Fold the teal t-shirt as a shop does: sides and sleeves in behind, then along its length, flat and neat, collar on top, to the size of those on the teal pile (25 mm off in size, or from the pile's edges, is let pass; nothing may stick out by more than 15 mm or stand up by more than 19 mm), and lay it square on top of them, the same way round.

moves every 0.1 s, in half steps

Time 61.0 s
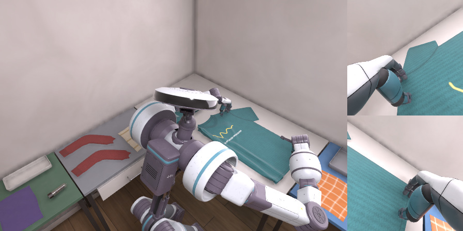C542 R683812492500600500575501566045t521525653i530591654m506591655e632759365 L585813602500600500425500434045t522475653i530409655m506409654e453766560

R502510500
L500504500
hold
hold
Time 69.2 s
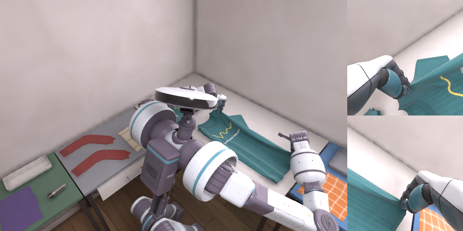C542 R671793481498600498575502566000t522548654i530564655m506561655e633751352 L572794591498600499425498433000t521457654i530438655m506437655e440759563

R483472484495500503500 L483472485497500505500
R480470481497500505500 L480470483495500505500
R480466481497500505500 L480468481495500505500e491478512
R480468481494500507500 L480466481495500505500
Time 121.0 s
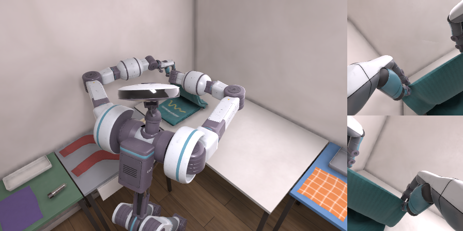C542 R523752617527593524570464562000t520543653i529564655m506563655e572701507 L485753659527593525430536438001t525459654i532438655m505439655e359701563

R478524480503500495500 L478524480503500495500
R478526480503500497500e493510504 L478526480503500495500
R478526480503500497500e493508504 L478528482503500495500
R480526483503500495500 L480526481505500495500
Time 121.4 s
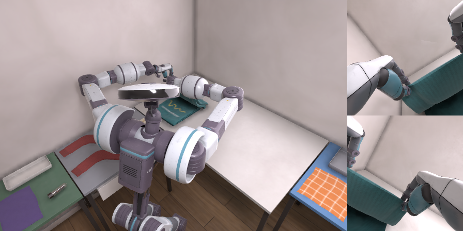C542 R518757613530592527568460561000t520543653i529564655m506563655e570703508 L481758655530591527432541439001t525459654i532438655m505439655e353704559

R480528481503500495500 L478526482
R480526481503500497500 L480526481503500497500
R480526483503500497500 L480528483503500495500
R482524483503500497500 L483526484
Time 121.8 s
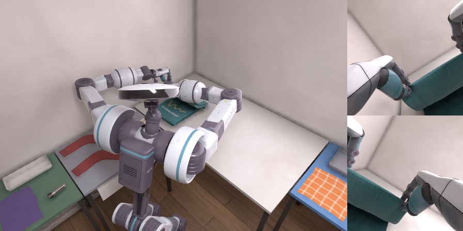C542 R514763609533590529567456560000t520543653i529564655m506563655e569707509 L477764651533590530433544440001t525459654i532438655m505439655e347708556

R483524485503500497500e490510506 L483522485503500497500
R486516488e490504506 L486518488
R490514491502500499500 L490516489
R494510492 L493508494500502498500
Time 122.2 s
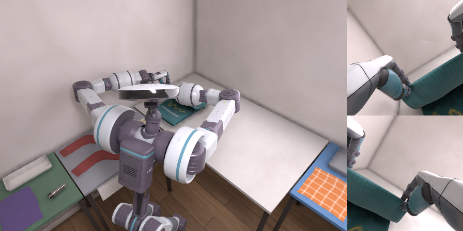C542 R511767607534589531566454559000t520543653i529564655m506563655e567709510 L474767648534589531434546441001t525459654i532438655m505439655e344711553

R495510495 L493510494
R497504497
hold
hold
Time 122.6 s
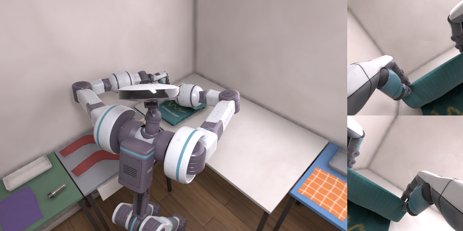C542 R510768606534589531566454559000t520543653i529564655m506563655e567710510 L473769648535588531434547441001t525459654i532438655m505439655e343711553

hold
hold
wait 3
R499502498500500498500 L498502500502498499500
R497506497 L497504497
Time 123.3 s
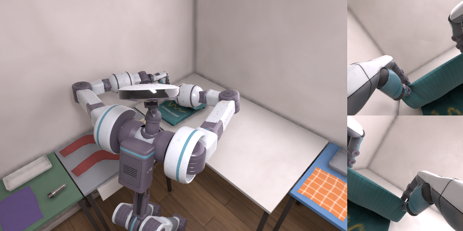C542 R510768606535588531566453559000t520543653i529564655m506563655e567710510 L473769648535588531434547441001t525459654i532438655m505439655e343712552

R493510494502500499500 L493510494
R490510491 L491510494502502499500
R488514489502500499500 L488516489
R486518488503500497500 L487518486503500497500
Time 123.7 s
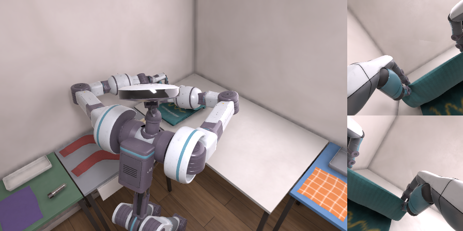C542 R508771604536588533565452559000t520543653i529564655m506563655e566712510 L471771646536587532435548442001t525459654i532438655m505439655e341713551

R485522486e486508507 L485520486
R481524485503500497500 L481526485503500497500
R481522485503500497500 L481522485503500497500
R482524483503502497500 L482528483503500497500
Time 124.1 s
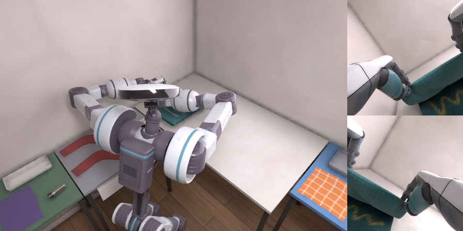C542 R505776601538586534564449557000t520543653i529564655m506563655e563714511 L467776643538586534436551443001t525459654i532438655m505439655e338717547

R482524483503502497500 L483524484503500497500
R482526483503500497500 L482526483503500497500
R482524483503500497500 L481524485503500497500
R482524483e484512504 L482524483503500497500
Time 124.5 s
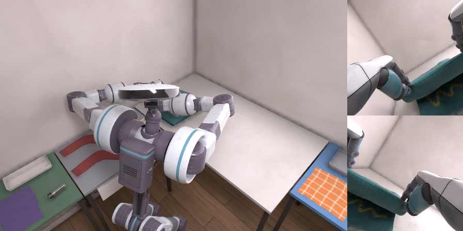C542 R501781597540584536563446556000t520543653i529564655m506563655e560719512 L463782639540584536437554443001t525459654i532438655m505439655e334722543

R480526483501500496500 L482524483503500497500
R482524483503500497500 L482526483503500497500
R480526483503500497500 L482528483
R482524483 L482524483503502497500
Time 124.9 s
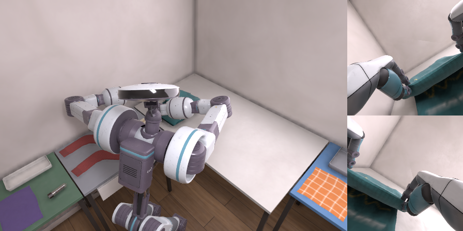C542 R497786594542583537562444555000t520543653i529564655m506563655e557722513 L460787636542583537439556444001t525459654i532438655m505439655e331727538

R482524483503500497500 L481524485
R482526483e483514504 L482528483503500497500
R482526483503500497500 L483526484
R482524483 L482526483502500499500
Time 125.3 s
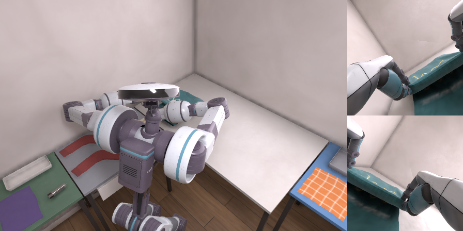C542 R493791590544581539560441554000t520543653i529564655m506563655e553725514 L456792632543581538439558445001t525459654i532438655m505439655e328733533

R482524483500500498500 L482522483505500497500
R482522483502500499500 L482524481
R480522481e471488516 L480524481
R478518480502500499500e460456527 L480516483502500499500
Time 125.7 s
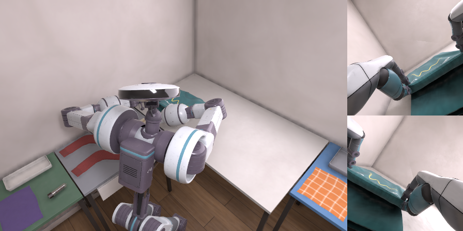C542 R489796587544580541560440553000t520543653i529564655m506563655e549728515 L452796629544580540440560447001t525459654i532438655m505439655e325739526

R478514482501500496500e453446530 L478516482
R476514480e455456524 L476518480500500498500
R478512480e458464520 L480514481500500498500
R482510481500502500500e463470516 L482512481
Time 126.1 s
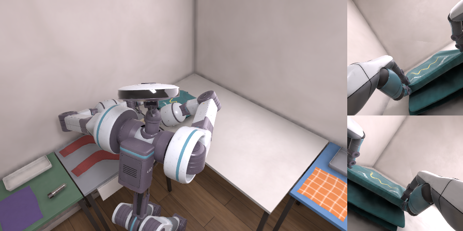C542 R484799583545579541559439553000t520543653i529564655m506563655e540718520 L447800624545579541441561447001t525459654i532438655m505439655e322743520

R485508484e468476513 L485508486
R486504488e475482508 L486504488500500498500
R490504491e482488506 L490506489
R493502494e486490505 L493502494
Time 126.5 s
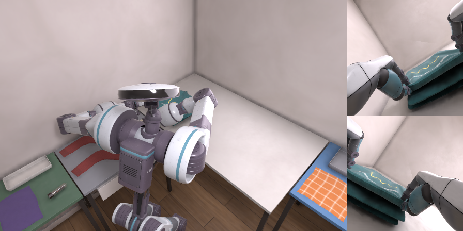C542 R482800581546579541559438552000t520543653i529564655m506563655e535714522 L445801622546579541442562447001t525459654i532438655m505439655e321745516

R495502495 L497500497
hold
hold
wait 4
L498502500
